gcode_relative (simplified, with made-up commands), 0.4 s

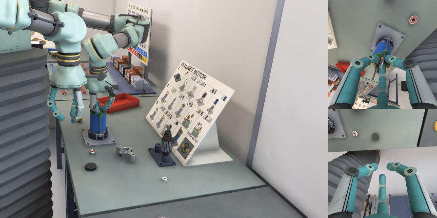R 421 -15 1000, -1 0 -100, 29 -96 0, 25, tips 0 -21 146, 18 10 147, -18 10 147. L 336 221 933, -15 24 -96, 21 -94 -27, 13, tips 0 15 146, 13 -9 147, -12 -7 146. Base. Camera 1060 -669 1378, -43 83 -36, 87 49 8

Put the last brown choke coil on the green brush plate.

T1 G91 G1 X0.0 Y0.0 Z0.0 A0.0 B0.0 C0.0 S25.2
T2 G91 G1 X0.6 Y-2.7 Z10.7 A0.0 B0.0 C0.0 S13.7
